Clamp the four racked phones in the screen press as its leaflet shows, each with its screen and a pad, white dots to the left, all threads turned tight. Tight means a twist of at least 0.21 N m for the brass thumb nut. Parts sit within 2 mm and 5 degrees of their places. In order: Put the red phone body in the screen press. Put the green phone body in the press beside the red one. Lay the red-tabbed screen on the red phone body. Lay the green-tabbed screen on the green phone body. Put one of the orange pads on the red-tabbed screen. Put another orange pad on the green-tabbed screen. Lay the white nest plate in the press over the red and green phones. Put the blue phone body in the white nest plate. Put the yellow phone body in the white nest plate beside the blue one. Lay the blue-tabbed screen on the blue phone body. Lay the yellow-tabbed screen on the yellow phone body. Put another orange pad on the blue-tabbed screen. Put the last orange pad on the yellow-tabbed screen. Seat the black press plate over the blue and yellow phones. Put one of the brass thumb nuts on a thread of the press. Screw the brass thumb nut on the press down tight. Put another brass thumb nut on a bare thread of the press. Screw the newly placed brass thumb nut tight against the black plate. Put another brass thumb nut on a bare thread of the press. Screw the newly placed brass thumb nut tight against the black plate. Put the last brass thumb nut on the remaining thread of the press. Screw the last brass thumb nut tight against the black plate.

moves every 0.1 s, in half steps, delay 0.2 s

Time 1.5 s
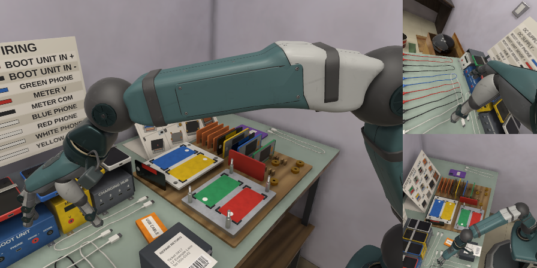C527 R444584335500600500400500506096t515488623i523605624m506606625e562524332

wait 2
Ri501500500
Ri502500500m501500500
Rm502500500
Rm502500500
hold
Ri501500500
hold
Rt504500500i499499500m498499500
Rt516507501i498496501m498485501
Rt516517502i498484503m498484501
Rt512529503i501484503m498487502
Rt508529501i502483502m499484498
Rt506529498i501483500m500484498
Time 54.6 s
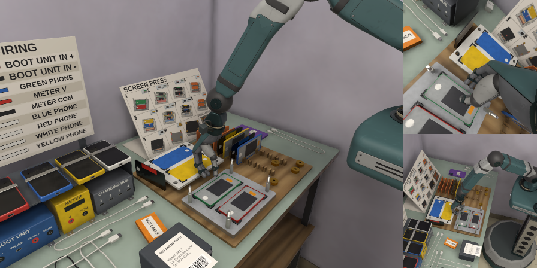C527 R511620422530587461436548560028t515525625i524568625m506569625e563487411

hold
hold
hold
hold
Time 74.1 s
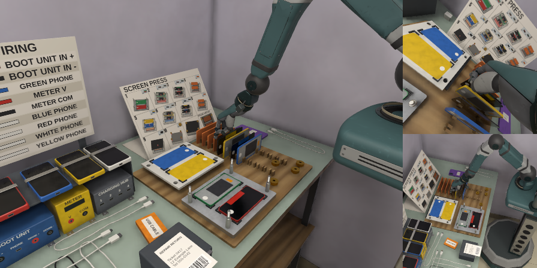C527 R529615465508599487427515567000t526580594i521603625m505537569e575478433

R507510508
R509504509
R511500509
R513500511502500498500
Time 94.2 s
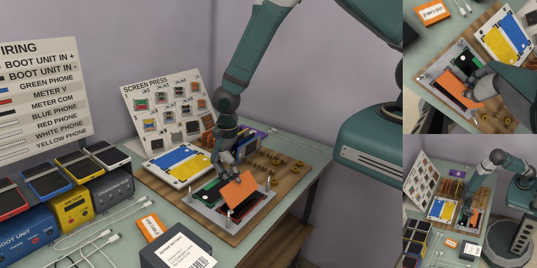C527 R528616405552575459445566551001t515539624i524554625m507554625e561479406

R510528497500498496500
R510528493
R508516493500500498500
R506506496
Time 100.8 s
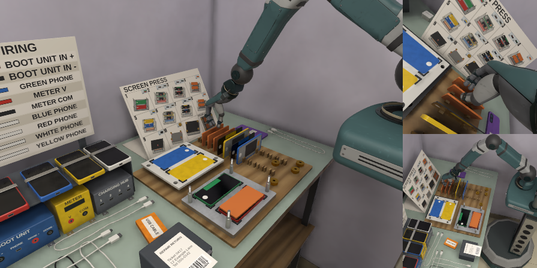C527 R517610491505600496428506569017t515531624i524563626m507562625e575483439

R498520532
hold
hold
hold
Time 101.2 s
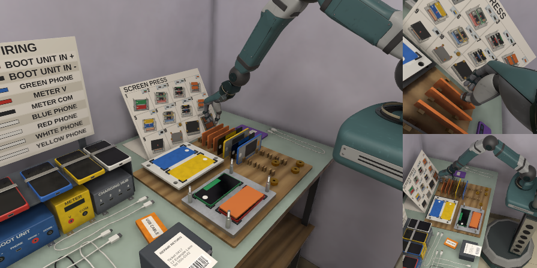C527 R516613502504600504426500568017t515531625i524563626m507562625e575490445

R502524502504500502500
R504546502506500504500
R504552502504500504500
R500538500
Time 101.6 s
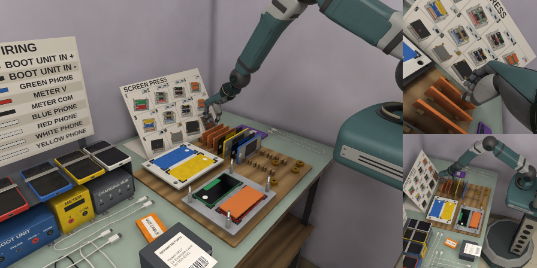C527 R516616503503600505426498567017t515531625i524563626m507562625e574491446

R500520500
hold
hold
hold
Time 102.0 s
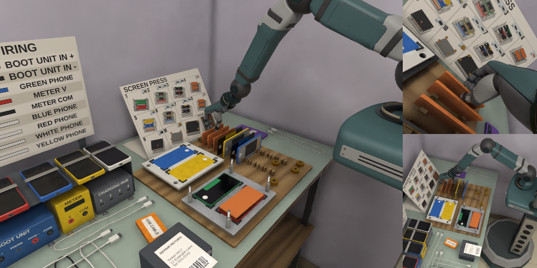C527 R516622503501600507426496567017t515531625i524563626m507562625e572496448

Rt500506500i500494500m500495500
hold
Rt500506500i500493499m500495500
Rt500505500i500493499m500495500
Rt500505500i500494500m500495500
Rt500500499i500499500m500495500
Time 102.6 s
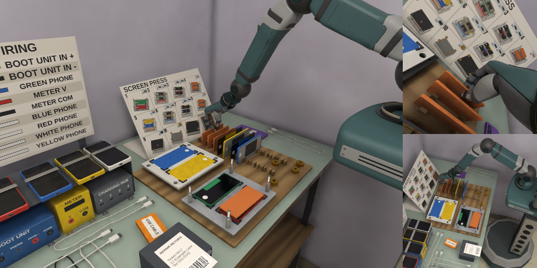C527 R516622503501600507426496567006t515536625i524557626m507558625e572496448

R500502500t500503499i499498499m500499500
Rt500508497i499497498m500499498
Rt501513496i499496498m499498498
Rt501513496i499495498m499496498
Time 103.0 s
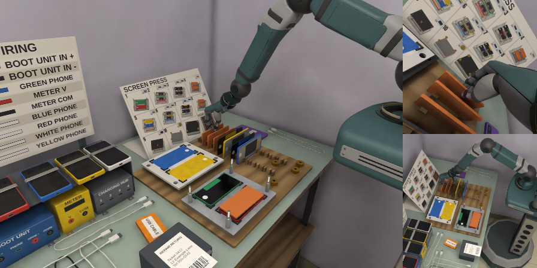C527 R516622503501600507426496567003t515536625i524554626m507554626e572497448

R500488500i499494498
R500466500t501511497
R500438498
R500414494498500500500
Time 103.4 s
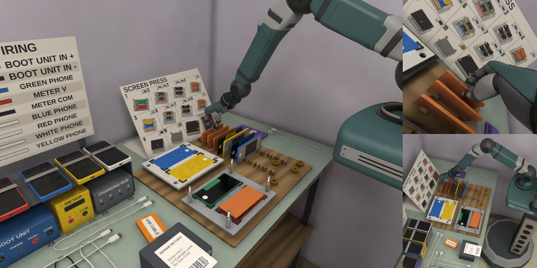C527 R516622503501600507426496567001t515539624i524554625m506555625e572496448

R498410474492500497500
R494422446483500493500
R493448420477500490500
R491474400473500486500
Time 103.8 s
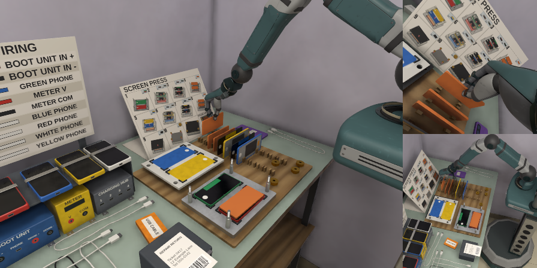C527 R516606501502600505426498568001t515539625i524554625m506555625e577485443

R488492391471500484500
R488498387471500482500
R486500387473500480500
R486500387474500478500
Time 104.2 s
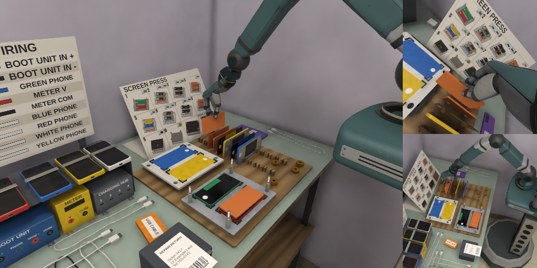C527 R515599481511599488427516567001t515539625i524554625m506555625e577476434

R486500385476498476500
R486500385478498475500
R486500385480498473500
R488500383482498473500
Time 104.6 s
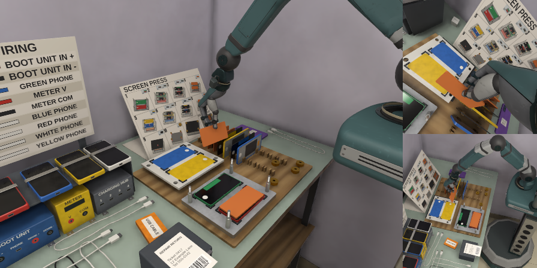C527 R514599458525592471431538561001t515539625i524554625m506555625e573475426

R488508387484496473500
R489520397488496473500
R490540416490496477500
R494558446495496484500
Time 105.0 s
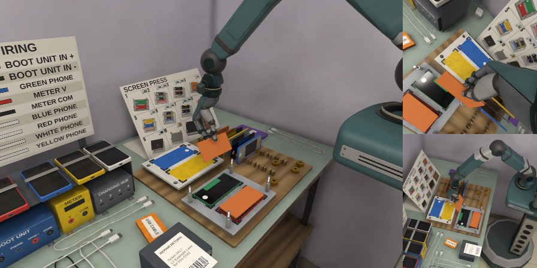C527 R512599434542582461439557554001t515539625i524554625m506555625e567476417

R498568472
R499568490500500498500
R500550498
R502524502
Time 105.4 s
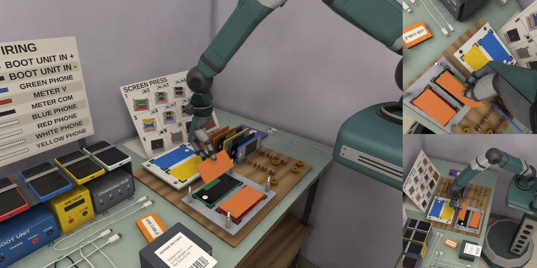C527 R511609421553574459445567550001t515539625i524554625m506555625e558485413

R502506502
hold
hold
R500516502497502490500
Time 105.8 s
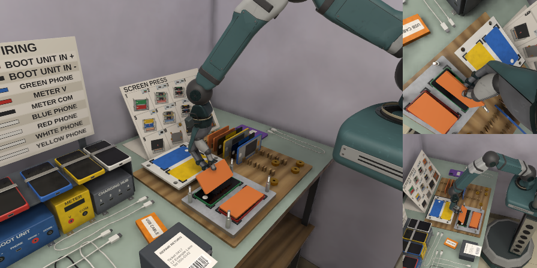C527 R511616421553574459445567550001t515539625i524554625m506555625e556489414

R500530502495502480500
R504532498495502482500
R508522493
R510510493500500498500
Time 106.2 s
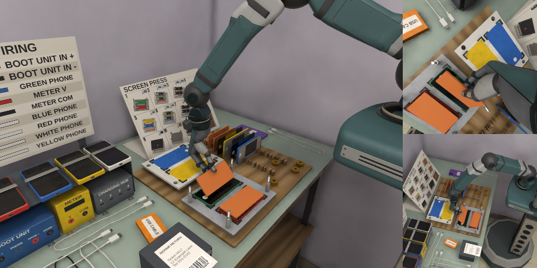C527 R512619421557570457450571549001t515539625i524554625m506555625e553494415

hold
hold
hold
Rt501508498i499495499m500496498
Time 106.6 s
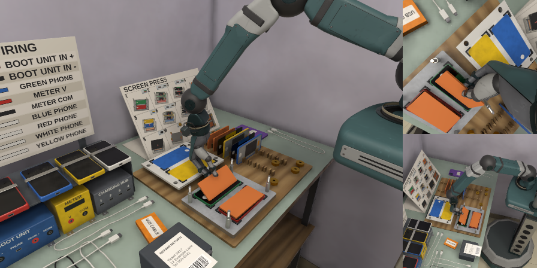C527 R513622420559567456453574549001t515539625i524554625m506555625e552497415

Rt500503499i500498499m500499499
Rt500499500i500501500m500501500
Rt500497500i500504500m500503500
Rt500495500i500505500m500505500
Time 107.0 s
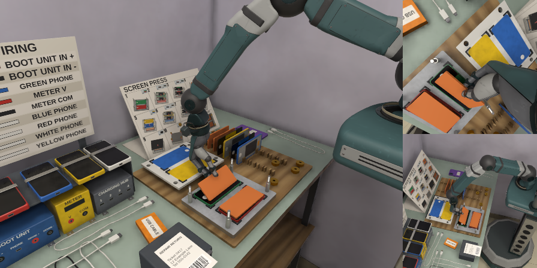C527 R513622420559567456453574549001t515538625i524554626m506555625e552497415

Rt500487499i500514500m500514500
Rt500489500i499512500m500511500
Rt500493500i499508500
Rt500498500
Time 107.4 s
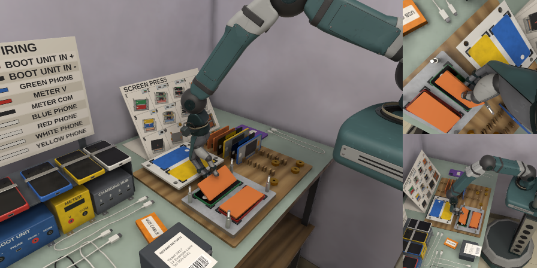C527 R513622420559567456453574549014t515532625i525561626m506562625e552496415

hold
hold
R500502500502502506500
R502504502505502514500
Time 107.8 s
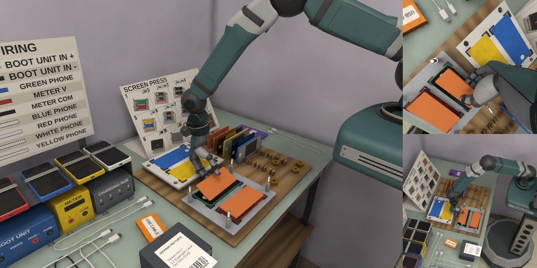C527 R513622420559567456453574549029t515525625i524569626m506569626e552496415

R502506502505502518500
R502506502505502518500
R502506502505504518500
R502506502505504518500
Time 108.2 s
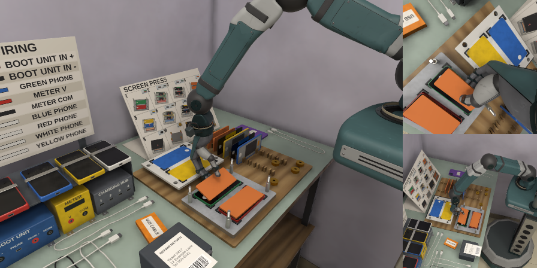C527 R513623420552574457447567552029t515525625i524569626m506569626e553494415

R502506500505504518500
R500504502505502518500
R498504504505502516500
R496504506503504510500m500499500
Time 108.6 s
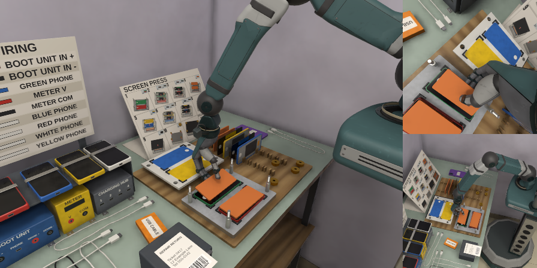C527 R513625421541581459441558556029t515525625i524569626m506569626e555490415

R491504511502504506500
R487502513
R491500509
hold
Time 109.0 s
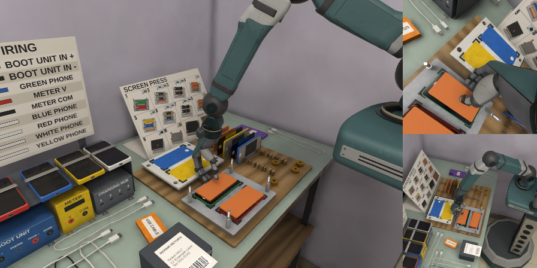C527 R511626422535585460438553558028t515525625i524569626m506568625e556490415

hold
R504502496m500502500
R507502491500498500500
R509502489m500502500
R509500489
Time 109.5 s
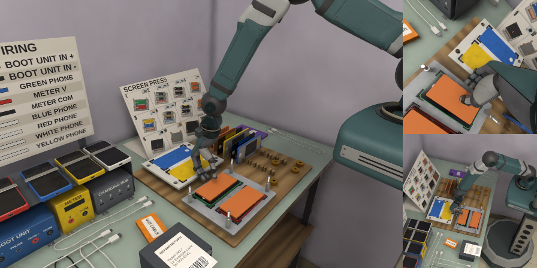C527 R510625423535585460438553558028t515525625i524569626m506567625e555490415

R507498489
R507498489m500499500
hold
R502498498
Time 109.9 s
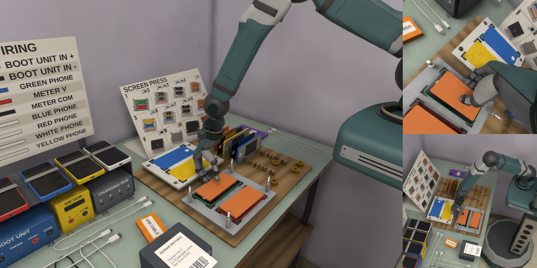C527 R512626421535585460437553558029t515525625i524569626m506569625e556489414

R496486502
R494470504
R496454502
R500448500
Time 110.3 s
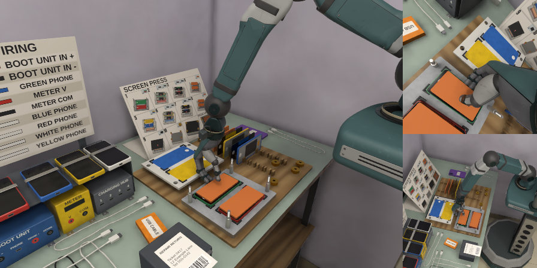C527 R513625420535585460437553557028t515525625i524569626m506568625e556488414

R500464500
hold
hold
hold
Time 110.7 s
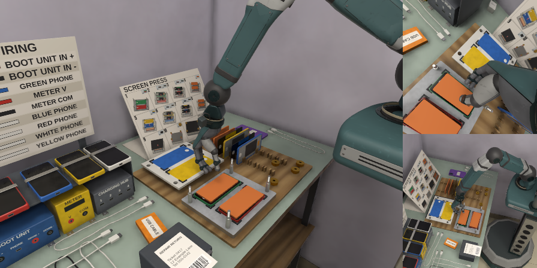C527 R512616420535585461437553558028t515525625i524569626m506568625e560482413

R513522513500500498500
R522544527
R518550523
R509540509
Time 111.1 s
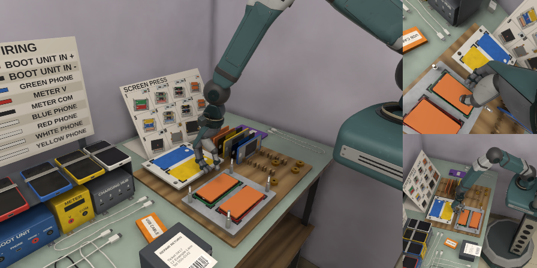C527 R513617421536585460438553557028t515525625i524569626m506568625e560483414

R508522497
R510508493
hold
R502498500
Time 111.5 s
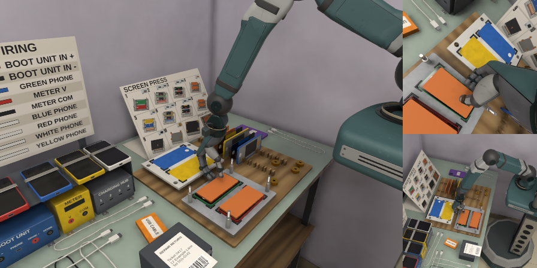C527 R516625424536584460438553558028t515525625i524569626m506568625e557488416

R498486502
R496470504
R496454504
R498448502
